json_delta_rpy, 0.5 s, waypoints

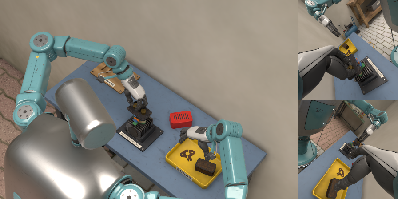R 439 -228 183, 0 1 -100, -1 100 1, 96, tips 15 -11 123, 21 104 124, 4 104 125. L 454 71 164, 1 0 -100, -6 100 0, 11, tips 17 -31 124, 22 -58 126, 3 -57 126. Base. Camera -411 -739 1680, 47 41 -78, 66 -75 1

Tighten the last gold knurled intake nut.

{"right": {"position": {"x": -0.2, "y": 0.3, "z": -0.6}, "thumb": {"thumb_x": 0.1, "thumb_y": -0.1, "thumb_z": 0.0}, "index": {"index_x": 0.0, "index_y": 0.1, "index_z": 0.0}, "middle": {"middle_x": 0.0, "middle_y": 0.5, "middle_z": -0.2}}, "left": {"position": {"x": 0.8, "y": 4.1, "z": -0.4}, "rotation": {"roll": -0.2, "pitch": 0.9, "yaw": -66.6}, "grip": 0.00, "thumb": {"thumb_x": -1.0, "thumb_y": -18.1, "thumb_z": -6.0}, "index": {"index_x": -1.4, "index_y": 14.3, "index_z": -5.7}, "middle": {"middle_x": 1.3, "middle_y": 9.1, "middle_z": -3.9}}, "base": {"forward": 0.0, "left": 0.5, "turn_left": 0.0}}
